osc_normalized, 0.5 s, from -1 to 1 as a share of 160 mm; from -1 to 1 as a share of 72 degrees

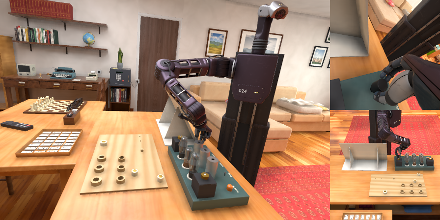R 281 -176 880, 1 1 -100, -97 23 -1, 28, tips 12 19 105, 20 60 105, 5 60 105, -8 33 55, -18 32 48. Base. Camera 1074 27 1259, -85 -44 -28, -48 88 8

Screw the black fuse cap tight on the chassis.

[-0.001, -0.006, -0.001, 0.000, -0.002, 0.677, 0.56, 0.000, 0.042, 0.000, 0.000, -0.029, 0.000, 0.000, -0.032, 0.000, 0.000, 0.000, 0.000, 0.000, 0.004, 0.017, 0.000, 0.000, 0.000]
